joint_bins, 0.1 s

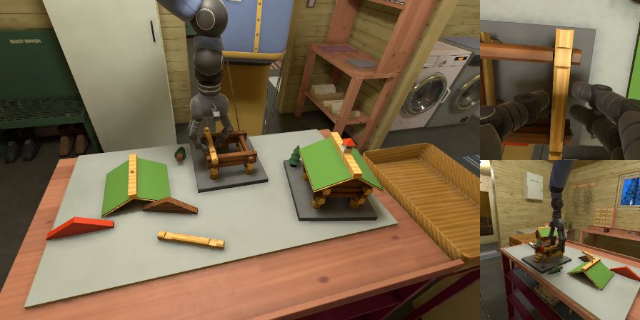R joints 111 24 -127 116 -58 5 -109, 659 -94 136, 0 -1 -100, 29 -96 1, 25, tips 0 -24 177, 15 23 178, -15 23 178. Torso joints 817. Base. Camera 1296 -7 617, -76 1 -65, -2 100 5

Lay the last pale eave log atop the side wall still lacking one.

129 128 129 129 127 129 129 43 128 128 128 128 128 128 128 128 128 128 128 128 128
